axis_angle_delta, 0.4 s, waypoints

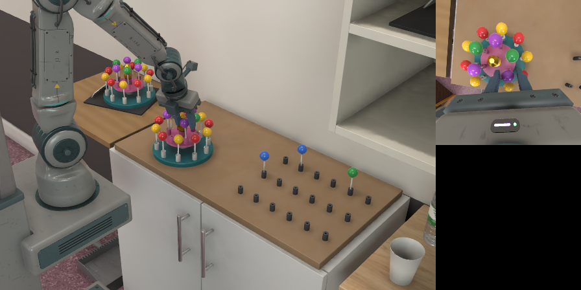R 418 -74 145, 34 9 -94, 28 -96 1, 36. Base. Camera -565 -1136 976, 61 58 -53, 69 -72 1

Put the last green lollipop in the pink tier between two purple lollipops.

position: 0.3 -0.8 5.4; rotation: 0.13 -0.30 -0.95 2.1
